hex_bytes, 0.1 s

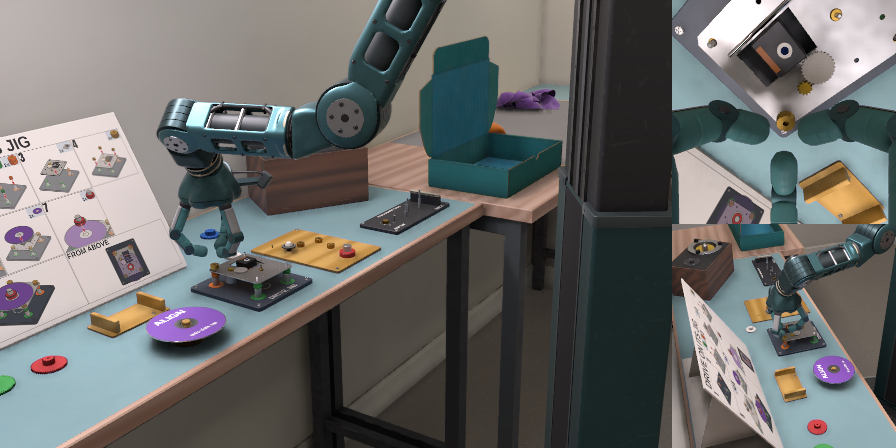R -216 482 1268, 0 100 0, -27 0 -96, 22, tips 0 -19 137, 16 9 136, -17 10 136. Base. Camera 543, -1 32 95, 100 3 0

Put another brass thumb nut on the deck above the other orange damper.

7FC803808800800800D9C800800800800800800800800800800800800
